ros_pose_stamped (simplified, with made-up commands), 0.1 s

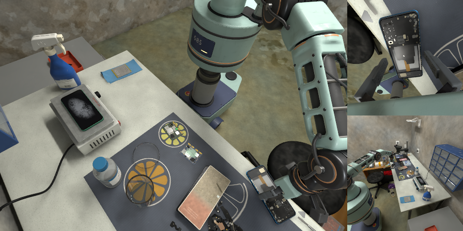R 486 613 30, 0 0 -100, 94 -33 0, 80. Camera 805 465 579, -40 -37 -84, -74 66 7
pose: {position: {x: 0.4859, y: 0.6128, z: 0.0304}, orientation: {x: 0.815, y: 0.579, z: 0.000, w: 0.003}}
gripper: {position: 0.0800}

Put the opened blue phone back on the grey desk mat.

pose: {position: {x: 0.4736, y: 0.5968, z: 0.0778}, orientation: {x: 0.815, y: 0.579, z: 0.000, w: 0.002}}
